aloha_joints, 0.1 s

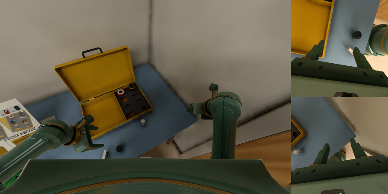R joints -3 2 1 135 50 -131 47, 364 -252 185, 41 0 -91, 1 -100 1, 59. L joints -21 52 -15 140 66 -85 8, 243 228 136, 19 -31 -93, -88 -48 -2, 81. Torso joints 431. Base. Head 0 56. Camera 108 0 676, 56 0 -83, 0 -100 0
[-0.364, 0.913, -0.262, 2.437, 1.149, -1.488, 0.133, 0.74, -0.056, 0.032, 0.022, 2.356, 0.872, -2.293, 0.828, 0.54, 0.431, 0.000, 0.000, 0.000, 0.001, 0.976]

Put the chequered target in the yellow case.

[-0.374, 0.991, -0.347, 2.424, 1.199, -1.435, -0.163, 0.78, -0.055, 0.031, 0.022, 2.356, 0.872, -2.293, 0.828, 0.54, 0.431, 0.000, 0.000, 0.000, 0.001, 0.976]
